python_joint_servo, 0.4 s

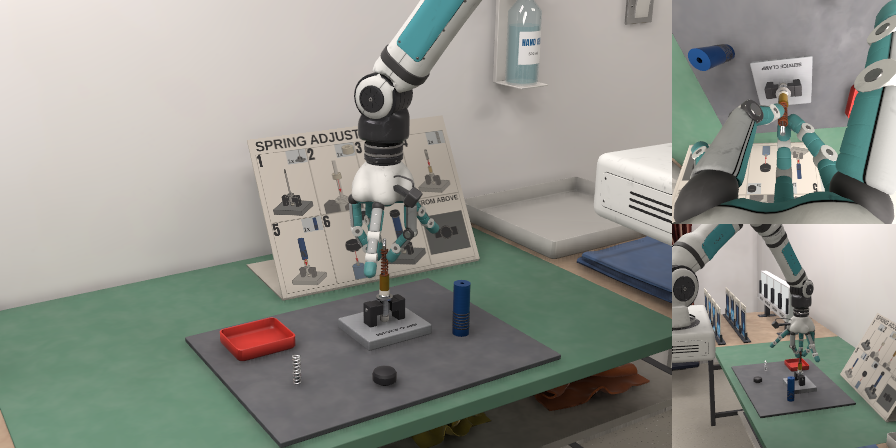R joints -34 46 97 0 37 0, 523 315 909, 0 0 -100, 83 56 0, 9, tips 0 -14 147, 113 -37 129, 7 9 148, -8 11 147, -110 -35 132. Torso joints 779. Camera -653 934 1417, 86 -39 -33, -42 -91 -2
arm.servo_j([-0.596, 0.810, 1.686, -0.003, 0.640, 0.001])
arm.gripper.move(0.009)
arm.move_thumb(0.000, -0.014, 0.147)
arm.move_index(0.113, -0.037, 0.129)
arm.move_middle(0.007, 0.009, 0.148)
arm.move_ring(-0.008, 0.011, 0.147)
arm.move_little(-0.110, -0.035, 0.132)
torso.move(0.779)

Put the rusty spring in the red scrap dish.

arm.servo_j([-0.596, 0.784, 1.694, -0.003, 0.659, 0.000])
arm.gripper.move(0.000)
arm.move_thumb(0.000, -0.004, 0.142)
arm.move_index(0.104, -0.034, 0.137)
arm.move_middle(0.003, 0.005, 0.143)
arm.move_ring(-0.004, 0.004, 0.143)
arm.move_little(-0.102, -0.033, 0.138)
